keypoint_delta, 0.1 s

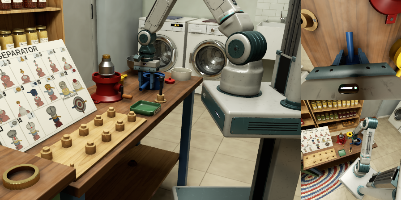R -5 421 1363, 1 100 0, -92 1 39, 44. Base. Camera 451, 1 34 94, 100 -3 0

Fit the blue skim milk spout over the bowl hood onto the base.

R500499500463502516536500484 B500500500
